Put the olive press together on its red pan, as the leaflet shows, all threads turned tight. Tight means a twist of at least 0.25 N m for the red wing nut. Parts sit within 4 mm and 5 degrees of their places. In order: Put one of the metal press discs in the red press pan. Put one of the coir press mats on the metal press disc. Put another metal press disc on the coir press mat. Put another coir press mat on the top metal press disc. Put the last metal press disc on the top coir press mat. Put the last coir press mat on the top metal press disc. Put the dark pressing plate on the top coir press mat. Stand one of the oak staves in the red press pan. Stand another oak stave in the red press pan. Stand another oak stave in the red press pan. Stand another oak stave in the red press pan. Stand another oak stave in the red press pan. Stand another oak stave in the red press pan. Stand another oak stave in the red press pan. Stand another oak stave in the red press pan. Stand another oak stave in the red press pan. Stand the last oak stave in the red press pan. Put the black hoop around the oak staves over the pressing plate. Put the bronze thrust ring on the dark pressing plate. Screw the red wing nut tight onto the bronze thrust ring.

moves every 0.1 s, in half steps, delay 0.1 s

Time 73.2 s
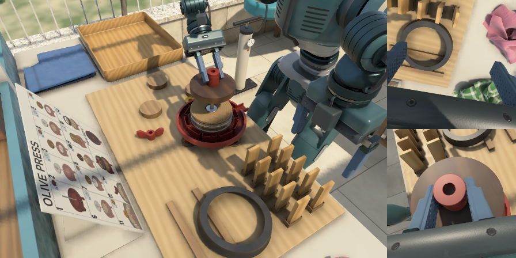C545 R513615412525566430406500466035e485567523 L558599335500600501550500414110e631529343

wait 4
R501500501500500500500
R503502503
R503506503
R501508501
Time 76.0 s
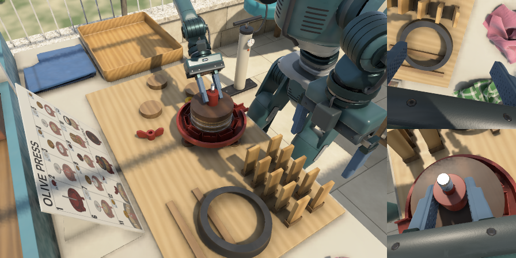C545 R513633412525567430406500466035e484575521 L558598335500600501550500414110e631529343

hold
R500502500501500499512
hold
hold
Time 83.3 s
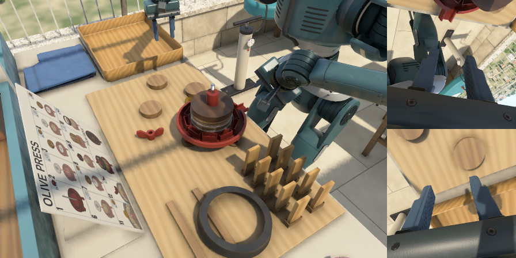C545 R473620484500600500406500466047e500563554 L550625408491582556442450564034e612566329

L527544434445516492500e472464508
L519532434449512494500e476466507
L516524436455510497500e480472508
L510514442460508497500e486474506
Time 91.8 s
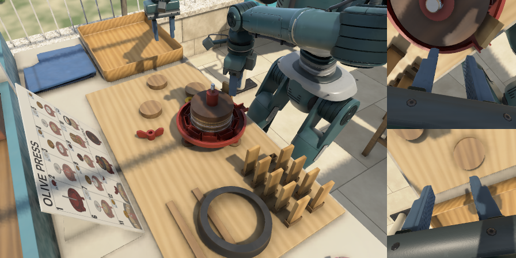C545 R473620484500600500406500466047e500563554 L531625410500600500532500595034e572551347

L523514401499436499500
L522526403499436499500
L522536405499436499500
L522540414499440499500
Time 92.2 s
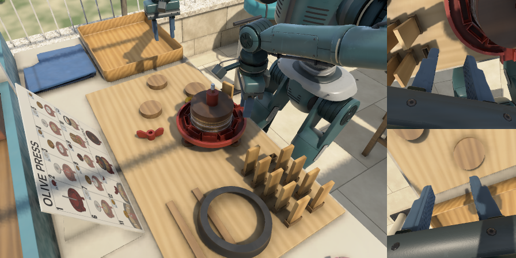C545 R473620485500600500406500466047e500563554 L536629389500600500486500599034e588553337

L519538422497446500500
L515528441499460501500
L509518460499474501500
L504508482500488500500
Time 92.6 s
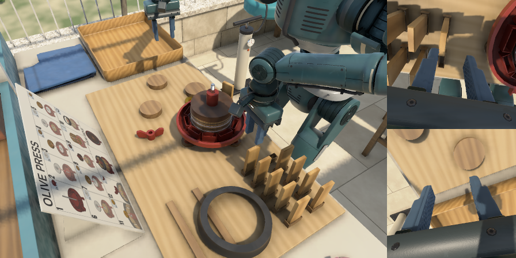C545 R473620484500600500406500466047e500563554 L539635375500600500453500589034e597557333

L500504494
hold
hold
L499510501
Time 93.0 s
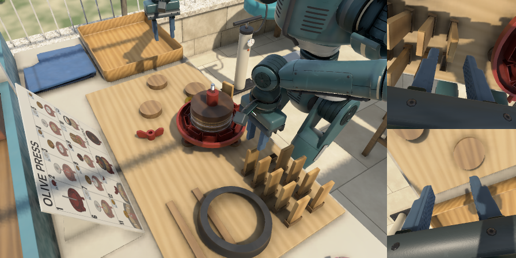C545 R473620484500600500406500466047e500563554 L540636374500600500450500587034e598557332

L499522501497502500500e489502503
L499540501e483510503
L500548500e484516501
L500542500
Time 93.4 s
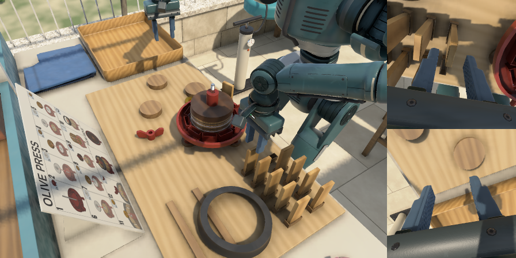C545 R473620485500600500406500466047e500563554 L539642374500600499451501587034e595560333

L500526500
L500510500
hold
L500500500
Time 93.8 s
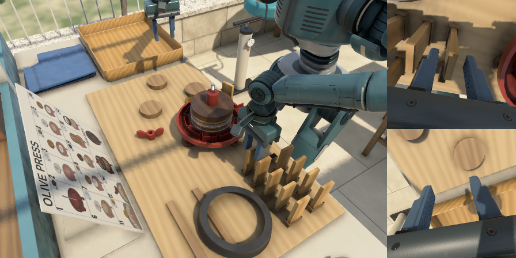C545 R473620484500600500406500466047e500563554 L539647374500600499451501587034e594561333

L500500500500502500466
hold
hold
hold
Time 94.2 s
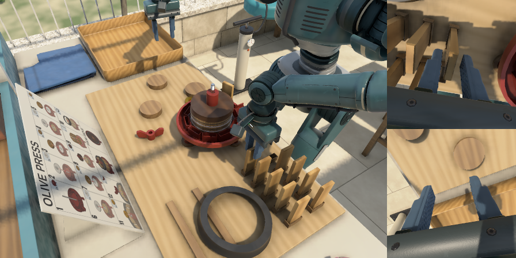C545 R473620484500600500406500466047e500563554 L539647374500600499452501588016e594561333

hold
hold
hold
hold
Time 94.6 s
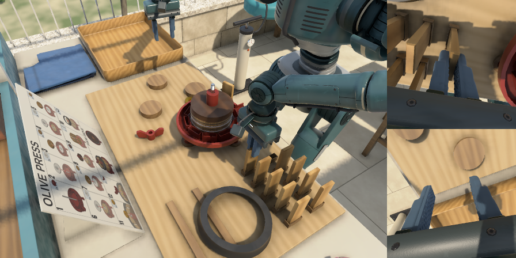C545 R473620484500600500406500466047e500563554 L539647374500600499452501588009e594561333

L500490500
L500478503
L496454510500504500500
L493436518500508500500
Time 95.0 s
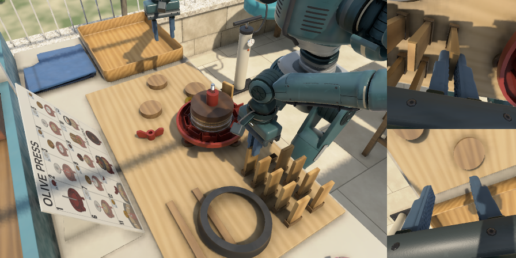C545 R473620484500600500406500466047e500563554 L539644374500600499452501588009e595559333

L488420534500514500500
L485410545500520500500
L483406551500524500500e479450521
L484406552501524499500e477448525
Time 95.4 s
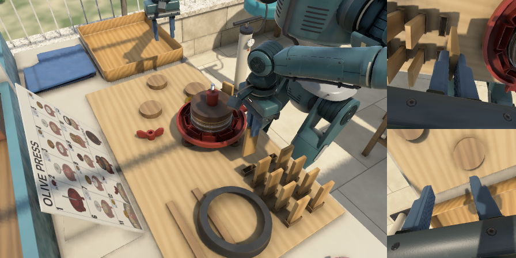C545 R473620484500600500406500466047e500563554 L537626381500600499462501593009e592551336

L483406554501524499500e474452528
L481412558501524499500e470458529
L478428566500524500500e460462536
L474448576500522500500e447468543
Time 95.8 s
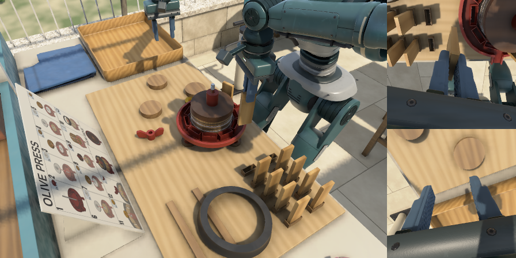C545 R473620484500600500406500466047e500563554 L533608393500600499479501598009e585541343

L470470589500520500500e436476552
L468488599501520501500e427484560
L464496603501520501500e424490569
L458498600501520501500e426496573
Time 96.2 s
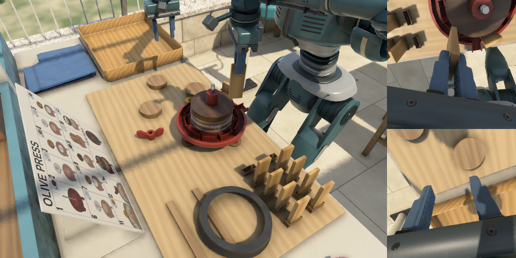C545 R473620484500600500406500466047e500563554 L527602412500600499494501600009e571537355

L455500594501520499500e431500576
L454506584501518499500
L463528565501514501500
L474552542500510503500
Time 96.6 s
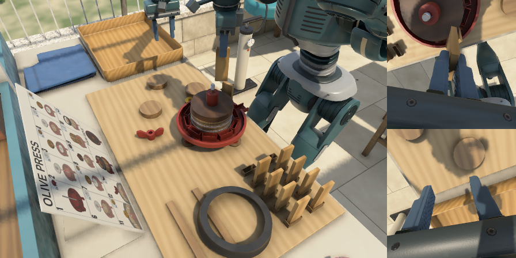C545 R473620485500600500406500466047e500563554 L518603431501600499508501600009e558539370

L487576518
L496588504
L500582500
L501566499
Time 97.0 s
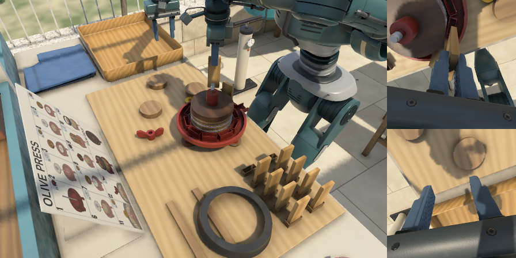C545 R473620484500600500406500466047e500563554 L516619434500600499511501599009e553546372

L501542499
L501522499
L500508500
hold
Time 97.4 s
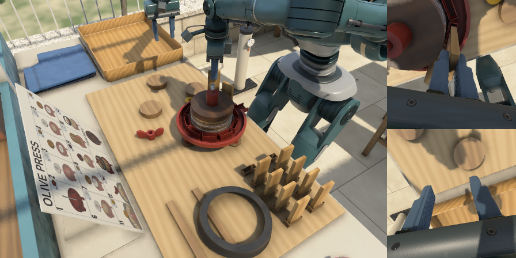C545 R473620484500600500406500466047e500563554 L516627434500600499511501599009e552549372

hold
hold
L500504500500502500500
L500508500
L500514500
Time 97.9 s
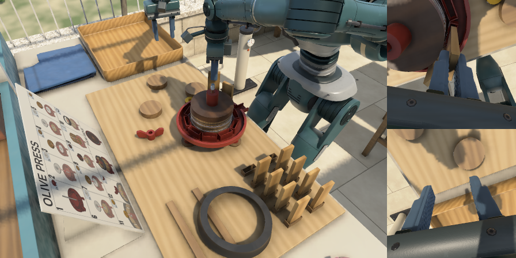C545 R473620484500600500406500466047e500563554 L516628434500600499512501599009e551550372

L500518500
L500524500
L500526500
L500524500
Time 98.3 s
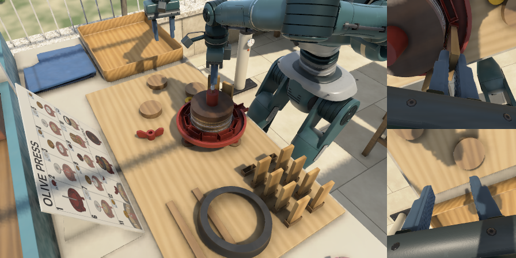C545 R473620484500600500406500466047e500563554 L516632434500600499512501599009e550552373

L500518500
L500510500
hold
hold
L500500500
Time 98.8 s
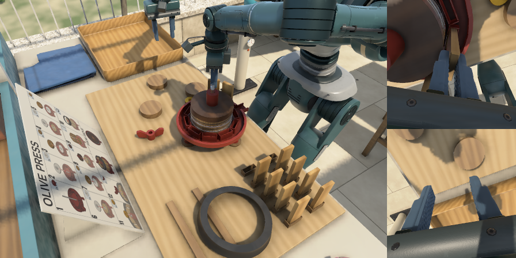C545 R473620484500600500406500466047e500563554 L516634434500600499512501599009e550553373

hold
hold
hold
L500500500500500500517
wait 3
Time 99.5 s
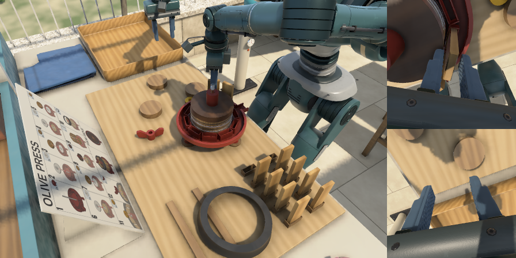C545 R473620484500600500406500466047e500563554 L516634434500600499512501599026e550553373

hold
hold
L500486500
L501472496
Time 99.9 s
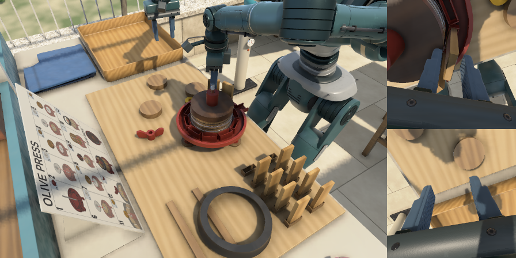C545 R473620484500600500406500466047e500563554 L516633434500600499512501599026e550553373

L513458482500496500500
L527456465500490500508
L544468442500480500500
L557484424501474499500
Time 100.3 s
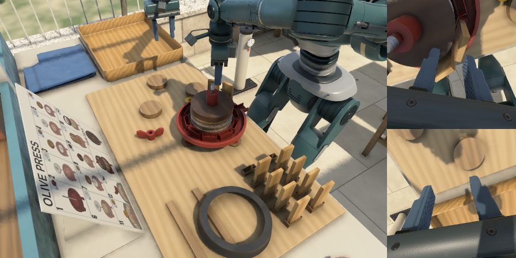C545 R473620485500600500406500466047e500563554 L521625427500600499504501600034e556547365

L564494414501470499500
L567498411500470500500
L569504410499470499500
L569510410499472499500e590496431
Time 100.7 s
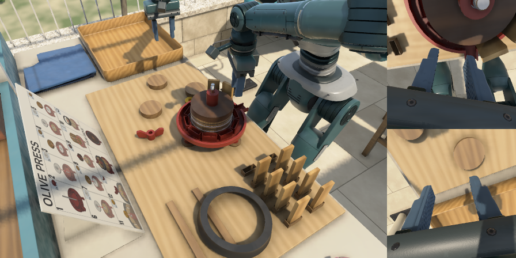C545 R473620484500600500406500466047e500563554 L535625409500600500483500599034e572545349

L569518410499474499500e594504436
L567524411500476500500e599512441
L567530414500476500500
L567532414499478499500
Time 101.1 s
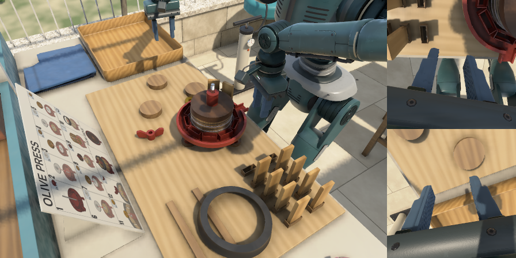C545 R473620484500600500406500466047e500563554 L549629391499600500465499594034e593548336

L564532417499478499500
L557528424499480499500e609552468
L544522442499484499500
L531514461499490499500
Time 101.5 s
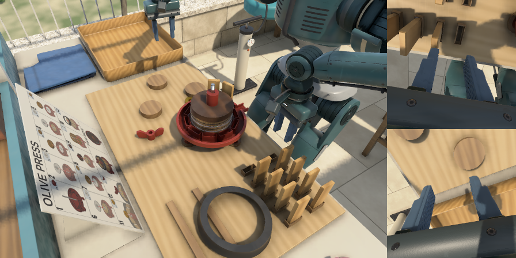C545 R473620484500600500406500466047e500563554 L560635376500600500453500588034e615557330

L514506480
hold
L500500500500500500500
hold
hold
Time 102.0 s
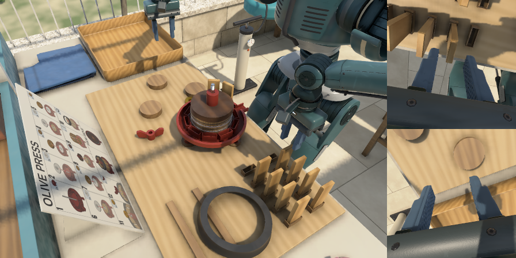C545 R473620484500600500406500466047e500563554 L562636374500600500451500587034e619559329

hold
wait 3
L499512501
L499524501e492518497
L501540501e494530494
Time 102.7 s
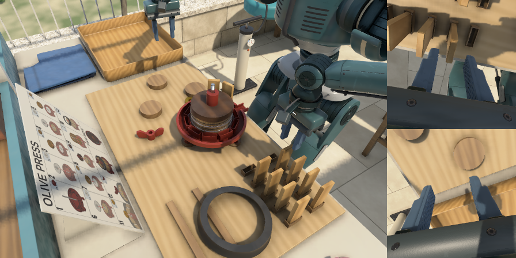C545 R473620484500600500406500466047e500563554 L562638374500600500451500587034e618560329

L503548500e493530496
L500542500
L499524501
L500510500
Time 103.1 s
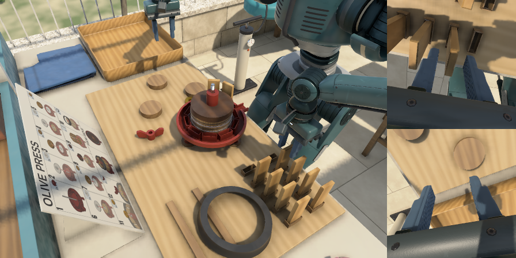C545 R473620484500600500406500466047e500564554 L562646374500600500451500587034e616565329

hold
hold
L500500500500500500466
hold
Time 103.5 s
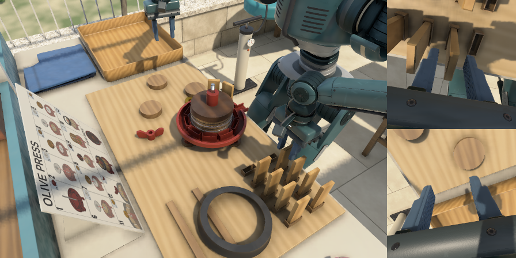C545 R473620484500600500406500466047e500564554 L562647374500600500451500587034e616565329

hold
hold
hold
hold
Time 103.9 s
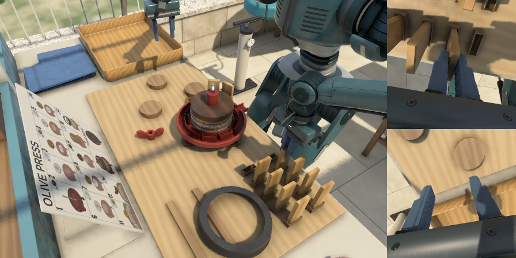C545 R473620484500600500406500466047e500564554 L562647374500600500451500587009e616565329

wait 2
L499490501
L497478503
L491458511
L480440522
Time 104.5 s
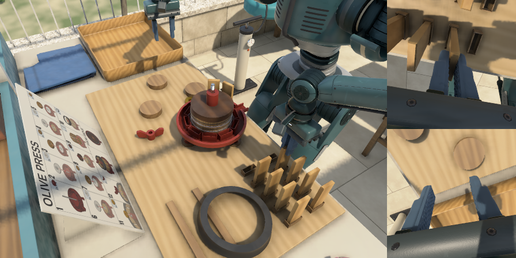C545 R473620484500600500406500466047e500564554 L562644374500600500451501587009e616563329

L467428538
L457422551
L453420558e428444521
L450420560e426442528
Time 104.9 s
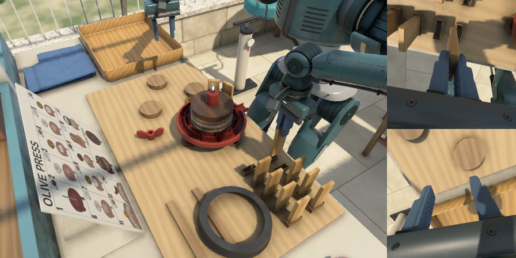C545 R473620484500600500406500466047e500563554 L555629383500600500451500587009e604554332

R500500500 L450422560e430446532
L450424560e435450536
L449424562e437450542
L449430565
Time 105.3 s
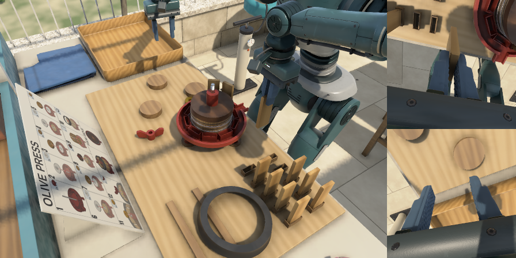C545 R473620484500600500406500466047e500563554 L545612395500600500451501587009e590543339

L444448569
L439466574
L433484580
L429494581501498501500
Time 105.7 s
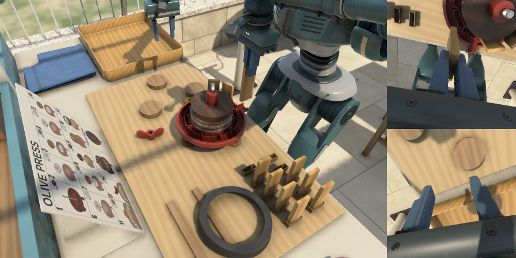C545 R473620484500600500406500466047e500563554 L533603410501600499451501587009e574537352

L424498577
L419498569
L413500557
L413508546
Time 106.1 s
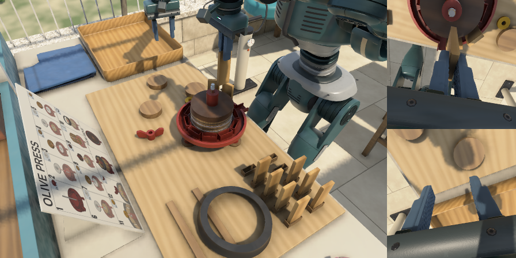C545 R473620484500600500406500466047e500563554 L517602425501600500450501587009e559539367

L430528532
L452552519
L474576505e479532515
L492588500
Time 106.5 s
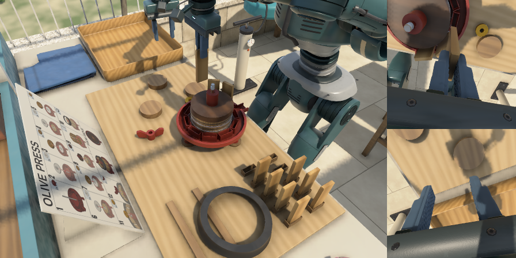C545 R473620484500600500406500466047e500563554 L504609432501600500450500587009e552545375

L499584499
L500568500
L500542500
L501522499
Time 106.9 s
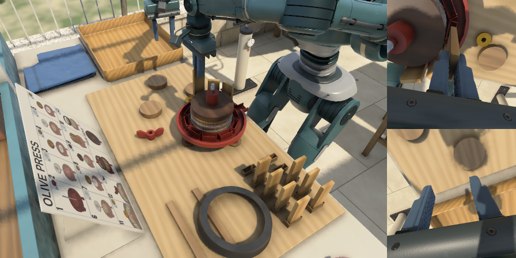C545 R473620484500600500406500466047e500563554 L504625432500600500450500587009e550551375

L501508499
hold
hold
hold
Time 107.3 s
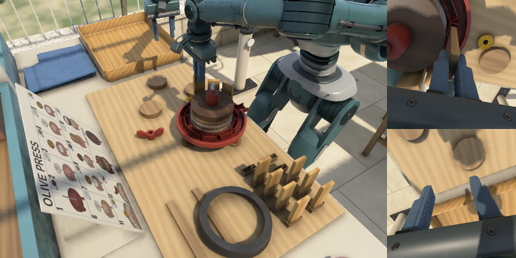C545 R473620484500600500406500466047e500563554 L504627432500600500450500587009e549552375

L500504500
L497508500500502500500
L499514501
L500520500
L500524500
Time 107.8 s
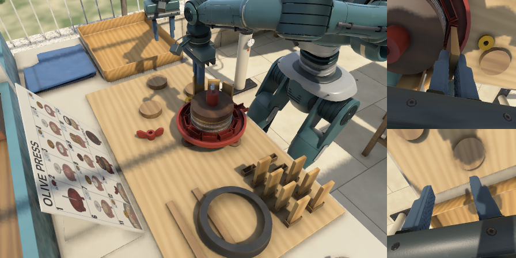C545 R473620484500600500406500466047e500563554 L504629432500600500451500587009e549553375

L500526500
L500524500
L501520501
L500510500
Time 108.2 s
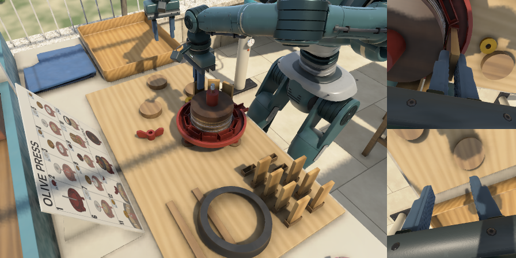C545 R473620484500600500406500466047e500563554 L504634432500600500451500587009e548556376

hold
hold
L500500500
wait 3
L500500500500500500517
